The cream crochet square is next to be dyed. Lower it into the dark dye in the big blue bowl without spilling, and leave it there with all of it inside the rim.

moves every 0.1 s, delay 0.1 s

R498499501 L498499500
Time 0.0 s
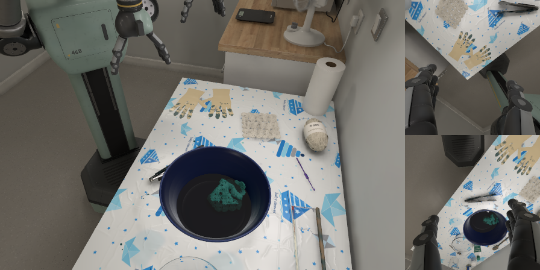C545 R459601419500600500586500551126t500425645i523574647m500574647r477574647e381534440 L502597496500600501414500450126t500576645i523426647m500426647r477426647e472533565

L502501501500498500500t500496500i500504500m500504500r500504500
L509504502499494501500t500493500i500508500m500508500r500508500
L510504503499494501500t500490500i500510500m500510500r500510500
R499500500 L505502502500497501500t500489500i500510500m500510500r500510500
L499499500500499500500t500490500i500510500m500510500r500510500
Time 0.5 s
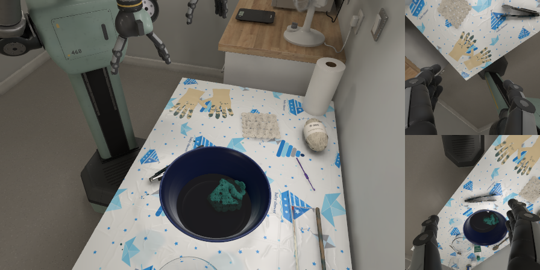C545 R459601419499600500586500551126t500425645i523574647m500574647r477574647e381534440 L506599497498600500417499444112t500566645i523436647m500436647r477436647e475534565

L497498500t500492500i500511500m500511500r500511500
Lt500494500i500511500m500511500r500511500
Lt500494500i500511500m500511500r500511500
R499499501 Lt500494500i500511500m500511500r500511500
Lt500493499i500511500m500511500r500511500
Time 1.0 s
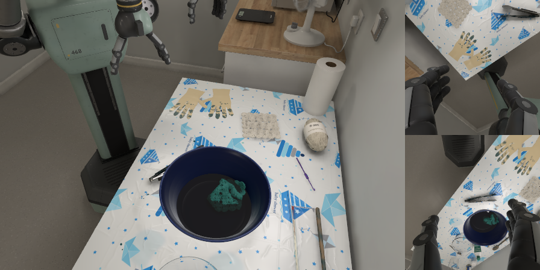C545 R459601419499600500586500551126t500425645i523574647m500574647r477574647e381534440 L505599497499600500417499444087t500557646i523452647m500452647r477452647e475534565

L500499501499499500500t500492499i500512500m500512500r500512500
L502499502498498500500t500491500i500512500m500512500r500512500
L504499505497497501500t500490500i500512500m500512500r500512500
L507500507496495501500t500490500i500505500m500505500r500505500e501506509
L510501508495493502500t500490500i500505500m500505500r500505500e502509512
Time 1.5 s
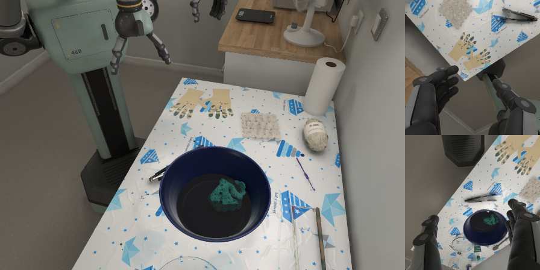C545 R459601419499600500586500551126t500425645i523574647m500574647r477574647e381534440 L508599499498600495420495440060t500545645i523468647m500468647r477468647e475537569

L513501510493492502500t500490500i500503500m500503500r500503500e505513515
L515503512492491503500t500489500e507516518
L517505513492490504500t500498499
L518507513491489504500t500491498i500506499m500506499r500506499
L519511513491489505500t500498500i500501500m500501500r500501500
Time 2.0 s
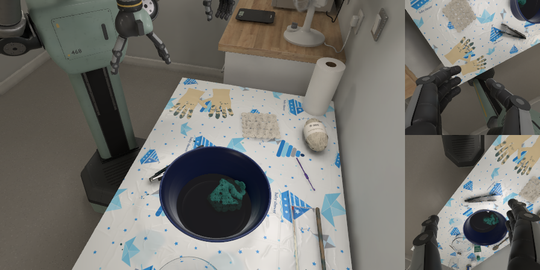C545 R459601419499600500586500551126t500425645i523574647m500574647r477574647e381534440 L517602504493598479433480428046t500535645i523471647m500471647r477471647e479547579

L520514514491488506500t500498500i500501500m500501500r500501500
L521518513490487507500t500498501i500498500m500498500r500498500
L520522510490488508500
L520527508491488509500t500498500e516537514
L519530504492489509500e518539511
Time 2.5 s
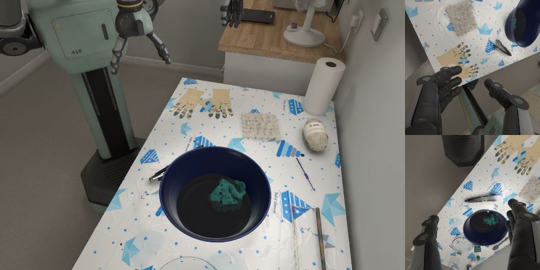C545 R459601419499600500586500551126t500425645i523574647m500574647r477574647e381534440 L529614510485590459456457421042t500531645i523471647m500471647r477471647e486565590

L517533499493490510500e520540507
L515535494494491510500e522540502
L513538490495491511500e523542498
L511539485496493511500e523538493
L509538480498494510500e524536488
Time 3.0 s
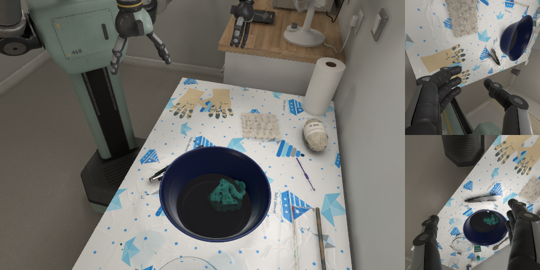C545 R459601419499600500586500551126t500425645i523574647m500574647r477574647e381534440 L537634505475580446479441422042t500531645i523471647m500471647r477471647e498587590

L506537475500495509500e525534483
L504535472501497508500e524527481
L502532471502498507500e523522478
L501529470503498506500e522519474
L501526469504498505500e522516472
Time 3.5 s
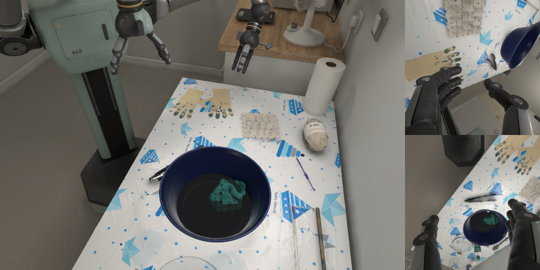C545 R459601419499600500586500551126t500425645i523574647m500574647r477574647e381534440 L540653490466577446494441419042t500531645i523471647m500471647r477471647e510602579

L501523470506499503500e521510469
L502520472507499501500e519504469
L503516475507499499500e516500472
L504512478507499498500e514497473
L505510482507499497500e512495474
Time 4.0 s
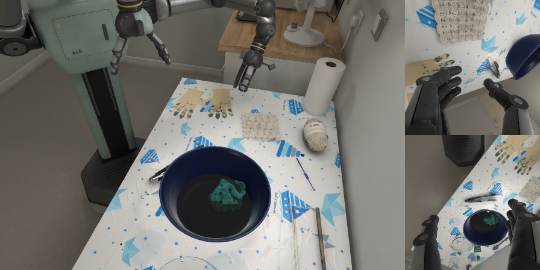C545 R459600419499600500586500551126t500425645i523574647m500574647r477574647e381534440 L542664475465583456496452412042t500531645i523471647m500471647r477471647e520604563

Re503500499 L507507485508498496500e510491475
L509503487508498495500e508489477
L512499489507498494500e506486476
L512498493507498494500e505485480
L511498495506498494500e504487484
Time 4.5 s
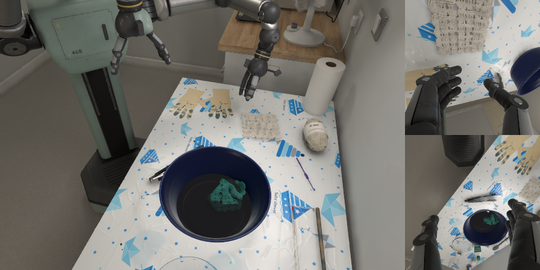C545 R459601419499600500586500550126t500425645i523574647m500574647r477574647e381534440 L548667469473591467495465406042t500531645i523471647m500471647r477471647e524598552

L511496497505497494500e503489485
L510496499505497495500e502489487
L508496499504498495500e501489490
L507495500503499496500e501492491
L505495500502499497500e501494492
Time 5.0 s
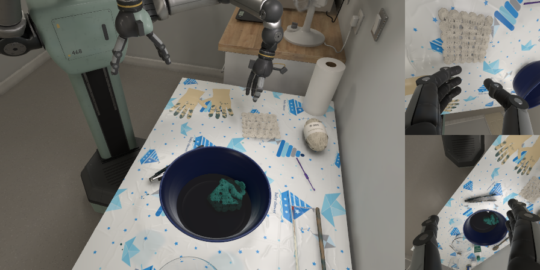C545 R459600419499600500586500551126t500425645i523574647m500574647r477574647e381534440 L555665468483595474496473404042t500531645i523471647m500471647r477471647e525592547

L503497501501499498500e500495496
hold
hold
hold
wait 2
L497498501
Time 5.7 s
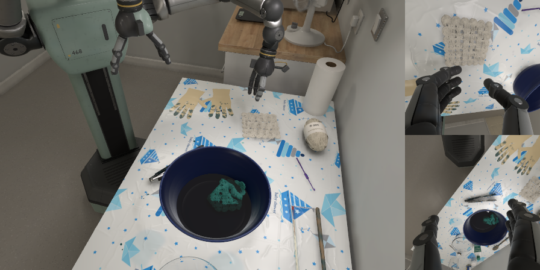C545 R459600419499600500586500551126t500425645i523574647m500574647r477574647e381534440 L556665468485596475496474403042t500531645i523471647m500471647r477471647e525591546

hold
L498498500
hold
hold
L507505496503500498500
L514514491506499497500
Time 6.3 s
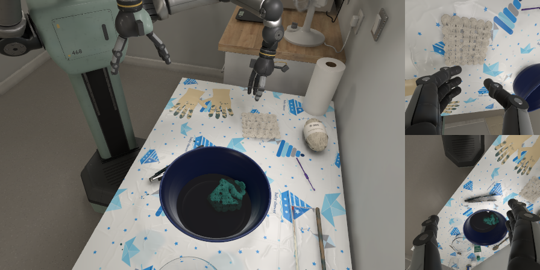C545 R459600419499600500586500551126t500425645i523574647m500574647r477574647e381534440 L557665467486596476496476403042t500531645i523471647m500471647r477471647e525590544

L516527489510499494500
L514538490513499492500
L510545492513499491500
L506547495512499492500
L502540498507499495500
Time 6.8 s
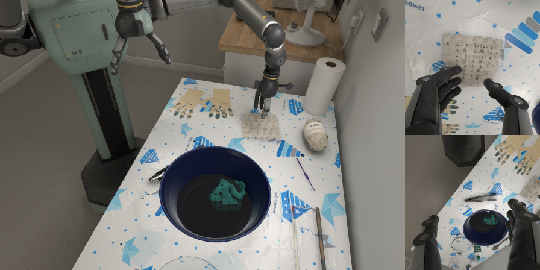C545 R459601419499600500586500551126t500425645i523574647m500574647r477574647e381534440 L565687463498600499496499400042t500531645i523471647m500471647r477471647e527591523

L500530500
L500521501e502516496
L499514501500500499500e501513496
L499508501e500507496
Le500504497
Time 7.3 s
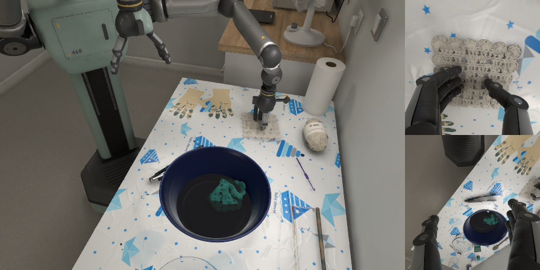C545 R458601419499600500586500551126t500425645i523574647m500574647r477574647e381534440 L565697463500600501497501400041t500531645i523471646m500471646r477471646e528597520

hold
hold
L498502500t500499500i500501500m500501500r500501500
L498503500t500495500i500504500m500504500r500504500
hold
Li500504500
